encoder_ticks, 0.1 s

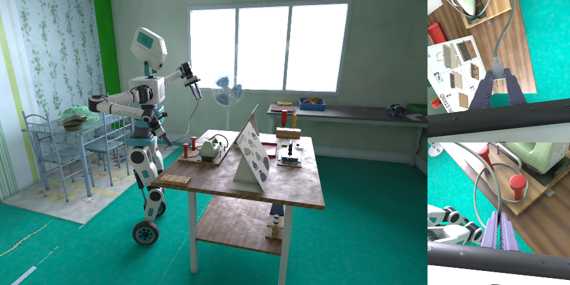R joints 92 135 -108 131 -69 60 -36, 235 -390 127, 37 45 -81, 43 -86 -28, 7. L joints 115 40 -83 123 -83 89 -31, 412 98 337, 38 -13 -91, -82 41 -40, 26. Torso joints 388. Base. Camera 479 -2008 679, 2 95 -32, 100 -2 0
3093,3579,825,3537,1264,2725,1636,7,3356,2502,1105,3443,1104,3059,1695,26,388,0,0,2048

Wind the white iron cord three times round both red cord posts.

3104,3639,837,3533,1223,2703,1504,0,3351,2450,1116,3433,1109,3042,1737,17,388,0,0,2048
